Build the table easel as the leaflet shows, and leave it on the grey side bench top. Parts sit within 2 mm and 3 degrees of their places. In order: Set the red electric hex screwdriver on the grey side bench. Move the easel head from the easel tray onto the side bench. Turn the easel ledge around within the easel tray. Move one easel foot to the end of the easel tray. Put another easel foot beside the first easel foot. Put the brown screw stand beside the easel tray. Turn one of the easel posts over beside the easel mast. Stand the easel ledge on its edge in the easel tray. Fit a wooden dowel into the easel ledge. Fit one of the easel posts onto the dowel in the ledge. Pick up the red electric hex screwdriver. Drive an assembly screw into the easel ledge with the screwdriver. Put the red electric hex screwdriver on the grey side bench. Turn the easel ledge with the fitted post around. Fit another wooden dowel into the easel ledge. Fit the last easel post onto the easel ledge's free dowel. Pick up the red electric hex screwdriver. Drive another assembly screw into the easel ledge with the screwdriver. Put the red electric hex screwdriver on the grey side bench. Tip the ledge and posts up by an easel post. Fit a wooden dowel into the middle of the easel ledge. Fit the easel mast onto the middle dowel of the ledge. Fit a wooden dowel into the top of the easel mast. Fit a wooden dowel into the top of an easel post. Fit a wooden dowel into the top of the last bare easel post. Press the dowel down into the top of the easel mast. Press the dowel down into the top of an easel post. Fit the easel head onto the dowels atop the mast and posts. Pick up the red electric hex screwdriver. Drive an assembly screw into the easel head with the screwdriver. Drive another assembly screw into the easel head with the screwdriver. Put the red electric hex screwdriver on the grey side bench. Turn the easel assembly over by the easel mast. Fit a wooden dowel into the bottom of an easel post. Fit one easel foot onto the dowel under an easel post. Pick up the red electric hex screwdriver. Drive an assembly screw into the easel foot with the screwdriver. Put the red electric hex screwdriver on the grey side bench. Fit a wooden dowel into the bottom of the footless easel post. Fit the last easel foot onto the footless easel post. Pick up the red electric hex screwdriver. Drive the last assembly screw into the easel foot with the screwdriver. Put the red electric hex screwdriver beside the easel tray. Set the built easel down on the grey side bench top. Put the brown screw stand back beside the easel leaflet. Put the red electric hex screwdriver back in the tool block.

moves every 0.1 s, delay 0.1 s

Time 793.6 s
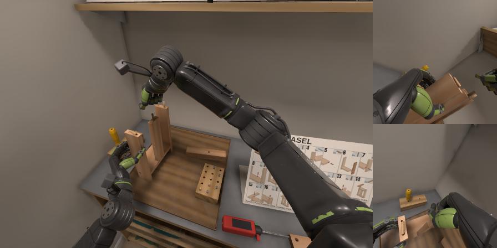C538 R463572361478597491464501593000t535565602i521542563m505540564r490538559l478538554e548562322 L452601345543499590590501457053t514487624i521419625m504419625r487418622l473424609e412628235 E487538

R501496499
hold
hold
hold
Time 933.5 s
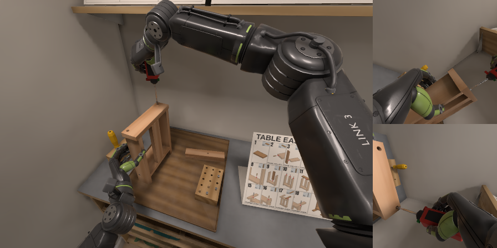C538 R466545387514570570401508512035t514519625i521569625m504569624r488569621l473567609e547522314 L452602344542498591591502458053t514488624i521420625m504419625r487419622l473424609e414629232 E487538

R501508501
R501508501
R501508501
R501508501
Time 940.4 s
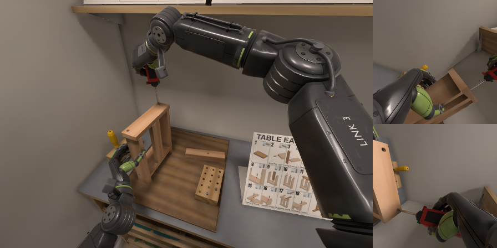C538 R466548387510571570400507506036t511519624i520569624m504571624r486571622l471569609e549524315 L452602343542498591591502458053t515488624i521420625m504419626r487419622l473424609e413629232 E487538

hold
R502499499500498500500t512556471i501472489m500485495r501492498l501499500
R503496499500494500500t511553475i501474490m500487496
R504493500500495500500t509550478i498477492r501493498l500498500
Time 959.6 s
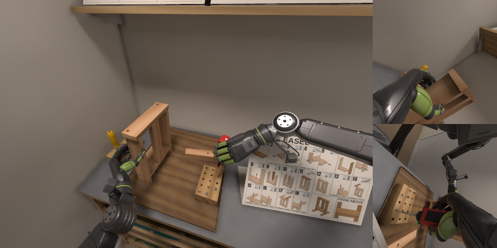C538 R533609340457575550426501433036t510520624i522569625m503572625r485571622l470569609e620560281 L452602344542499591591502458053t515488624i522420625m504419625r488419622l473424609e413629232 E487538

hold
hold
hold
hold
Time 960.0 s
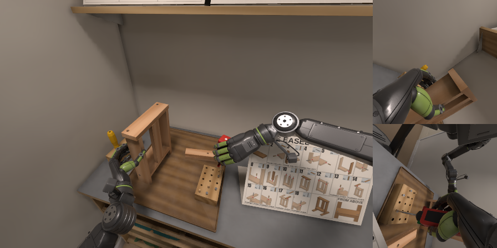C538 R533609340457576549426501433036t511520624i523570625m503572625r485571622l469569609e620560281 L452602344542499591591502458053t515488624i522420625m504419625r488419622l473424609e413629232 E487538

R499500499l499500500
R499498499
hold
Rl504499500
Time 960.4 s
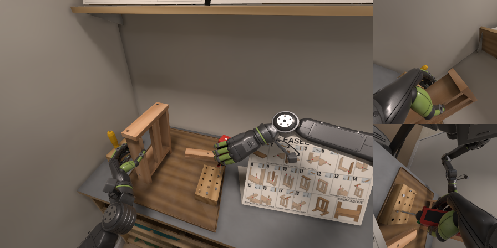C538 R533608340457576549426501433036t512520624i523570625m503572625r485571622l468569609e620560281 L452602344542499591591502458053t515488624i522420625m504419625r488419622l473424609e413629232 E487538

hold
hold
Rt504541485l503498500
hold
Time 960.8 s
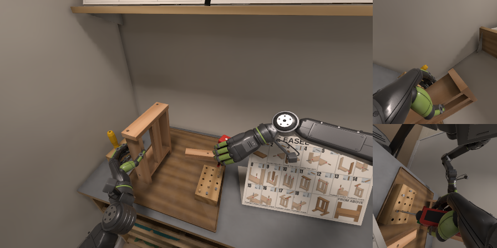C538 R533608340457576549426501433036t512520624i523570625m503572625r485571622l472569609e620560281 L452602344542499591591502458053t515488624i522420625m504419625r488419622l473424609e413629232 E487538

hold
Rl500498500
hold
hold
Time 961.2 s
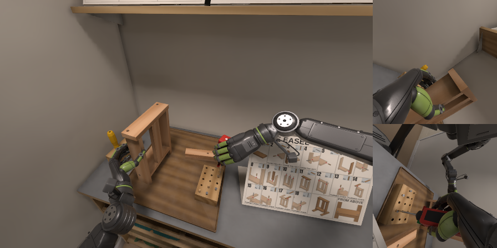C538 R533608340457576549426501433036t512520624i523570625m503572625r485571622l471569610e620560281 L452602344542499591591502458053t515488624i522420625m504419625r488419622l473424609e413629232 E487538

Rl500499500
R499499500
R499499501t505541485l499500500
hold
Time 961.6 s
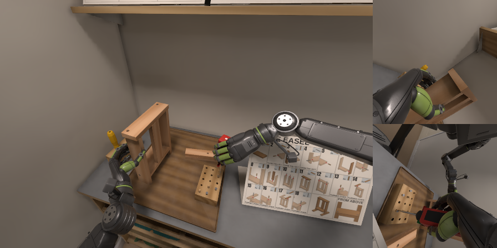C538 R533608341457576549426501433036t512520624i523570625m503572625r485571622l470569610e620560281 L452602344542499591591502458053t515488624i522420625m504419625r488419622l473424609e413629232 E487538

R499498500l499501500
hold
Rt504541485l503499499
hold
Rt503541485l505499499
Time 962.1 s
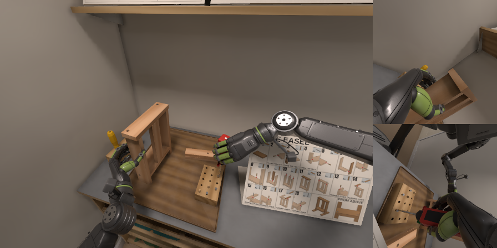C538 R533608341457576549426501433036t512520624i523570625m503572625r485571622l471569609e620560281 L452602344542499591591502458053t515488624i522420625m504419625r488419622l473424609e413629232 E487538

Rl503498500
hold
Rl500499500
hold
Lt505447480i498531492r501508499
R500499499t504541485l500498500
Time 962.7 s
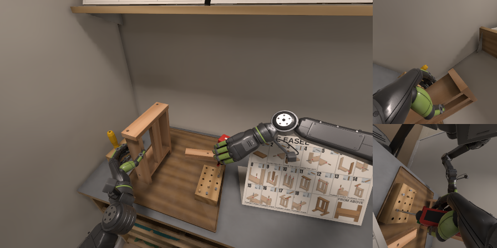C538 R533608341457576549426501433036t512520624i523570625m503572625r485571622l471569609e620560281 L452602344542499591591502458053t515488624i520420625m504419625r488419622l473424609e413629232 E487538

hold
hold
Rl499499500
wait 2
R500500498l499501500
hold
Rm500489497l503500500
hold
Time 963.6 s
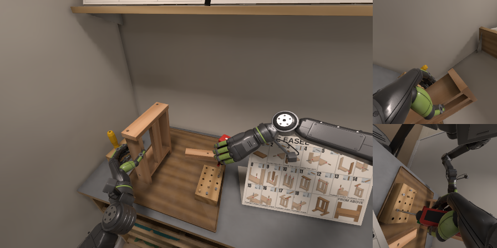C538 R533608341457576549426501433036t512520624i523570625m503572625r485571622l471569609e620560281 L452602344542499591591502458053t515488624i520420625m504419625r488419622l473424609e413629232 E487538

hold
Rt503541485l503497499
hold
Rl501498500
R499500499
Rt504541485l500499500
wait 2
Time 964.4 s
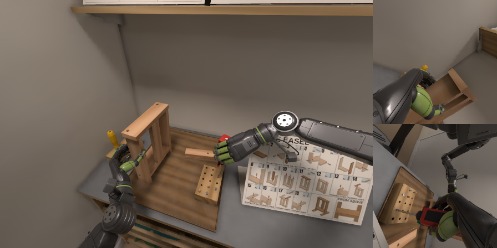C538 R533608341457576549426501433036t512520624i523570625m503572625r485571622l471569609e620560281 L452602344542499591591502458053t515488624i520420625m504419625r488419622l473424609e413629232 E487538

R499499499l499498500
hold
hold
Rl499501500
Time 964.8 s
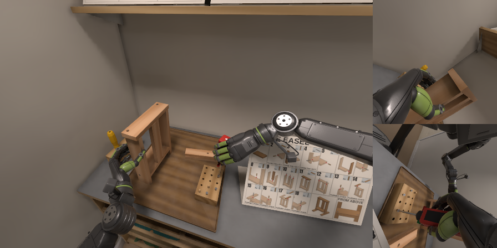C538 R533609341457576549426501433036t512520624i523570625m503572625r485571622l470568609e620560281 L452602344542499591591502458053t515488624i520420625m504419625r488419622l473424609e413629232 E487538

hold
hold
Rl503499500
hold
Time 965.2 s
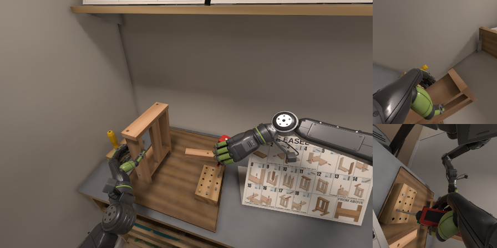C538 R533609341457576549426501433036t512520624i523570625m503572625r485571622l470569609e620560281 L452602344542499591591502458053t515488624i520420625m504419625r488419622l473424609e413629232 E487538

Rt503541485l505498500
R500499499
Rl502498499
Rl500499499
hold
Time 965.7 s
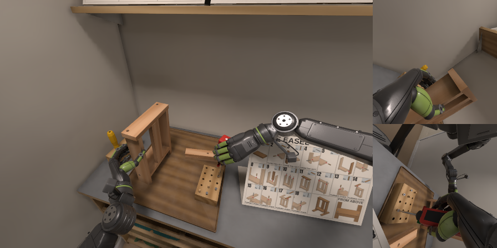C538 R533609341457576549426501433036t512520624i523570625m503572625r485571622l472569609e620560281 L452602344542499591591502458053t515488624i520420625m504419625r488419622l473424609e413629232 E487538

hold
R499495499t504541485l500499500
R499490499
R499488498l499499500
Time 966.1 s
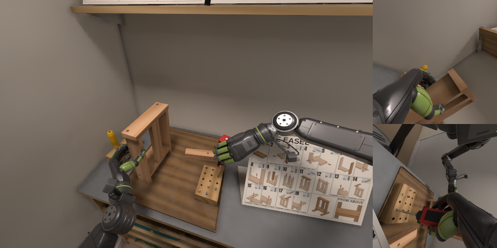C538 R533607341457576549426501433036t512520624i523570625m503572625r485571622l471569609e620560281 L452602344542499591591502458053t515488624i520420625m504419625r488419622l473424609e413629232 E487538

R499488498
R499488499
R499487499l499499500
R499486498
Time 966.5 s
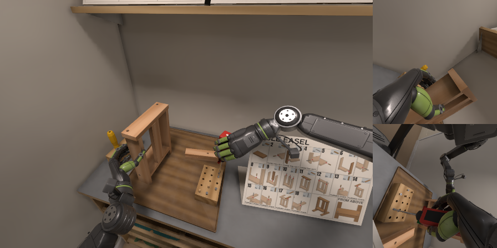C538 R533603341457576549426501433036t512520624i523570625m503572625r485571622l470569609e620559281 L452602344542499591591502458053t515488624i520420625m504419625r488419622l473424609e413629232 E487538

R499484498m500488496l498500500
R499484499
R499486499t503541485l503500500
R499490499
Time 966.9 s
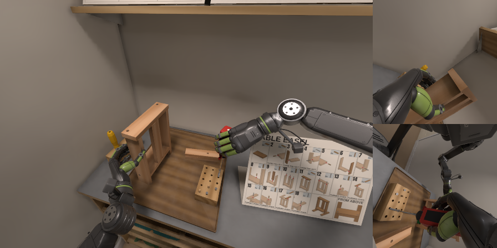C538 R533597341457576549426501433036t512520624i523570625m503572625r485571622l469569609e620558281 L452602344542499591591502458053t515488624i520420625m504419625r488419622l473424609e413629232 E487538

R499492499
Rl504498500
hold
Rl501498500
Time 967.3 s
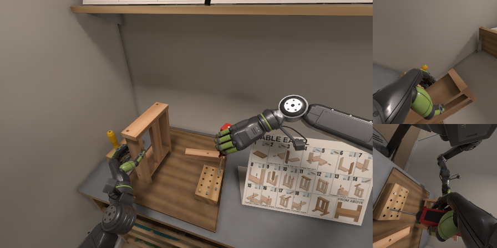C538 R533596341457576549426501433036t512520624i523570625m503572625r485571622l473569609e620558281 L452602344542499591591502458053t515488624i520420625m504419625r488419622l473424609e413629232 E487538

hold
Rl499499500
hold
R499497498
R499489498l499500500
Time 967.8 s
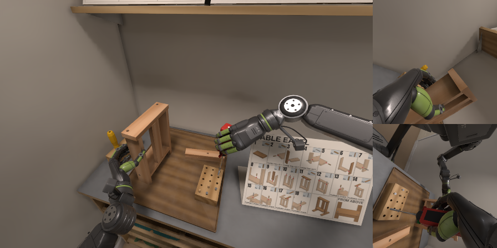C538 R533596341457576549426501433036t512520624i523570625m503572625r485571622l471569609e620558281 L452602344542499591591502458053t515488624i520420625m504419625r488419622l473424609e413629232 E487538

R497480499e499493502 Lt504447480r500507499e499500500
R490475499e496492507
R481472499m500489497l502500500e493491511
R474467499e489490517
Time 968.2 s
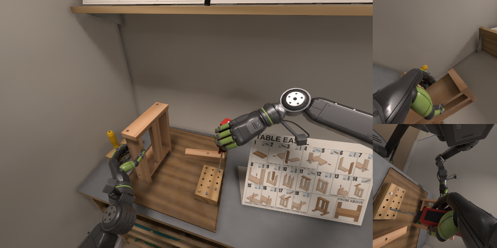C538 R530588341457576549426501433036t512520624i523570625m503572625r485571622l470569609e618555284 L452602344542499591591502458053t515488624i520420625m504419625r487419622l473424609e413629232 E487538

R468462500l504499499
R465460500
R464459500l501498500
R465458499
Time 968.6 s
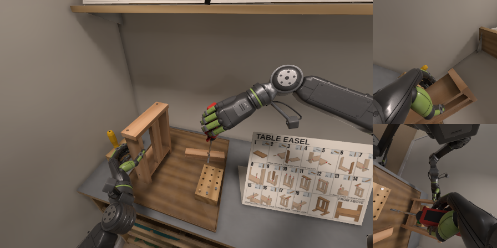C538 R517572341458576549426502433036t512520624i523570625m503572625r485571622l473569609e610548294 L452602344542499591591502458053t515488624i520420625m504419625r487419622l473424609e413629232 E487538

R465459499500500501500l500499500
R465459499e473476520
R465459499l499498500e471474518
R465458499e468474517
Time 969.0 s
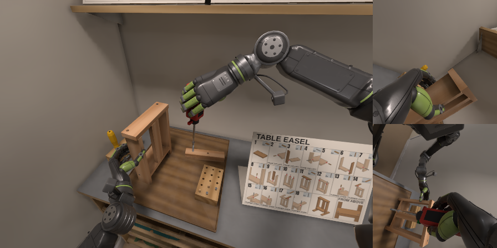C538 R502555342457576549426501433036t512520624i523570625m503572625r485571622l472569609e598539303 L452602343542499591591502458053t515488624i520420625m504419625r487419622l473424609e413629232 E487538

R464459499e465474515
R463459499l499501500e463474513
R463462499e462475510
R459467500500500500500e458476509
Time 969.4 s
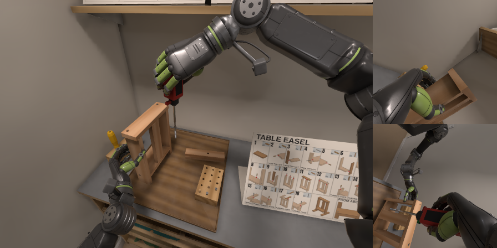C538 R486538342457576549426501433036t512520624i523570625m503572625r485571622l470569609e583527309 L452602343542498591591502458053t515488624i520420625m504419625r487419622l473424609e413629232 E487538

R455474500l503499500e455480508
R453482501e454485506
R453490501l504499499e455489504
R458498500l502498499
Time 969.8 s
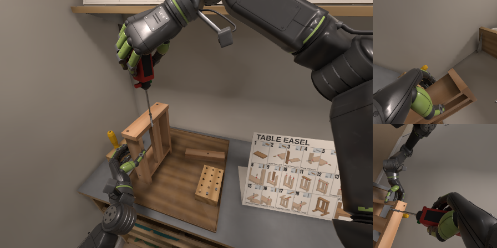C538 R466529343458577548426501433036t512520624i523570625m503572625r485571622l472569610e563520312 L452602343542498591591502458053t515488624i520420625m504419625r487419622l473424609e413629232 E487538

R465502500501500500500
R475504501l500499500
R483502500
R490501499
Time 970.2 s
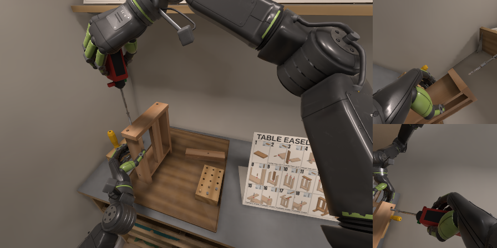C538 R452530344458577548426502433036t512520624i523570625m503572625r485571622l472569609e551520313 L452602343542498591591502458053t515488624i520420625m504419625r487419622l473424609e414629232 E487538

R495500498l500499500
hold
R501498499l499499500
hold
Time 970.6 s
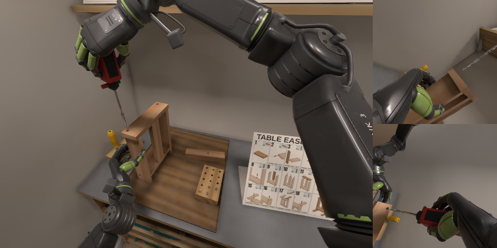C538 R449531344458577548426502433036t512520624i523570625m503572625r485571622l471569609e550520313 L452602343542498591591502458053t515488624i520420625m504419625r487419622l473424609e414629232 E487538

hold
Rl499501500
Lt503447480i500531492
hold
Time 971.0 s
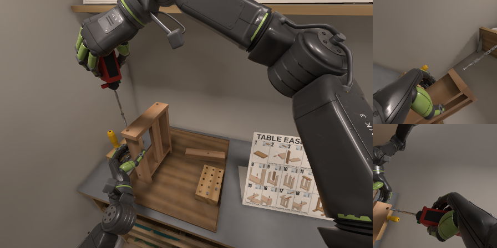C538 R449531344458577548426502433036t512520624i523570625m503572625r485571622l470569609e550520313 L452602343542498591591502458053t515488624i520420625m504419625r487419622l473424609e414629232 E487538

Rl503499500
hold
Rt502541485l505498500
Rl503498500
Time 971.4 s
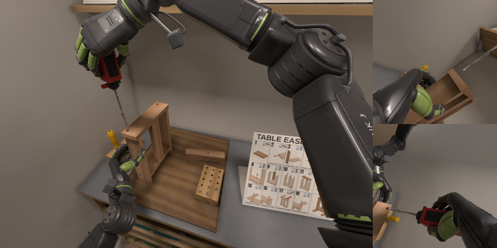C538 R449531344458577548426502433036t512520624i523570625m503572625r485571622l472569609e550520313 L452602343542498591591502458053t515488624i521420625m504419625r487419622l473424609e414629232 E487538

R502498498t503541485l501498500
Rl500499500
R502498499
Rl500499500
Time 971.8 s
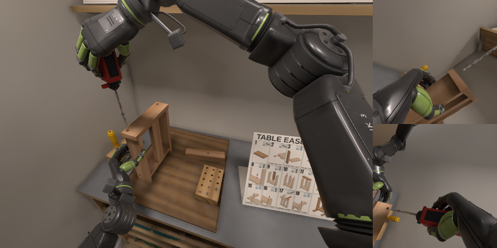C538 R449531344458577548426502433036t512520624i523570625m503572625r485571622l472569610e550520313 L452602343542498591591502458053t515488624i521420625m504419625r487419622l473424609e414629232 E487538

hold
Rl499498500
hold
Rl499500500
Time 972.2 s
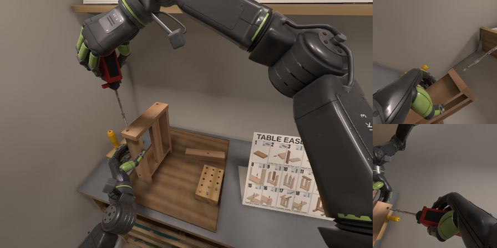C538 R450531344458577548426502433036t512520624i523570625m503572625r485571622l471569610e550520313 L452602343542498591591502458053t515488624i521420625m504419625r487419622l473424609e414629232 E487538

hold
R501499498l499501500
R501501498
R501503498l502499499
R500504498
